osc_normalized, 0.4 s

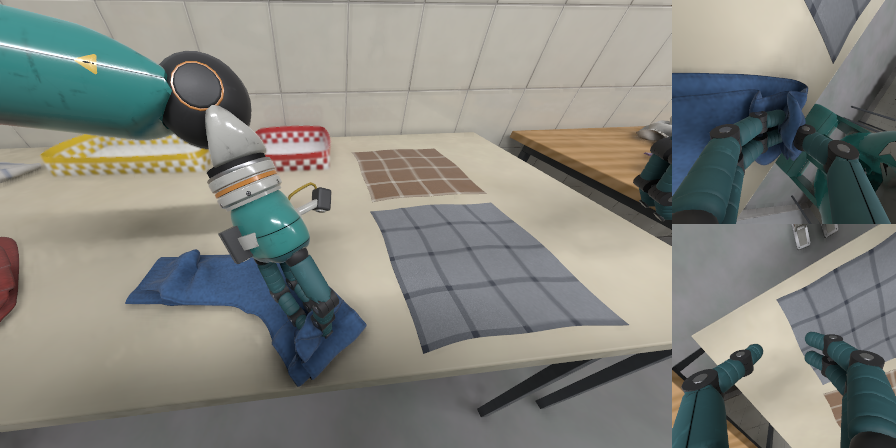R 368 -354 927, 0 -1 -100, 33 94 -1, 45, tips 0 -32 146, 12 30 147, -12 30 147. L 315 20 808, -39 -38 -84, -60 -59 55, 0, tips 0 8 145, 12 -6 144, -12 -6 145. Base. Head 0 40. Camera 193 0 1050, 77 0 -64, 0 -100 0

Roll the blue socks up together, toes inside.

[0.000, 0.000, 0.000, 0.000, 0.000, 0.000, 0.29, 0.000, 0.000, 0.000, 0.000, 0.000, 0.000, 0.000, 0.000, 0.000, 0.023, 0.030, -0.017, 0.253, -0.256, 0.000, 1.00, 0.000, 0.000, 0.000, 0.000, 0.000, 0.000, 0.000, 0.000, 0.000, 0.000, 0.000, 0.000, 0.000, 0.000]
